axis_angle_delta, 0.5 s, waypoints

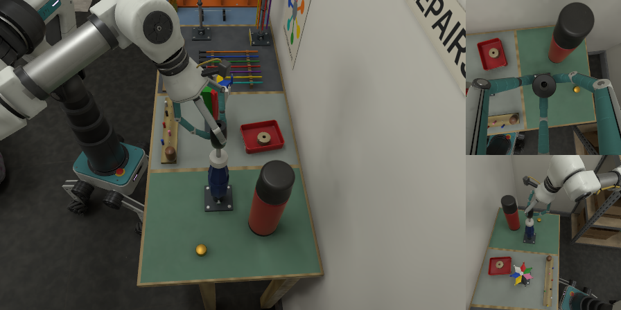R 647 -221 340, 36 8 -93, -23 -96 -17, 33, tips 0 -22 199, 21 12 199, -19 12 199. Base. Camera 788 -625 911, -13 53 -84, 95 30 4

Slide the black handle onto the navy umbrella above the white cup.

position: 0.0 0.0 -5.3; rotation: 0.68 0.51 0.53 0.1; gripper: 1.8; thumb: 0.0 1.8 -0.6; index: -2.5 -1.7 -1.1; middle: 2.3 -1.3 -0.9
base: 0.0 0.0 0.0
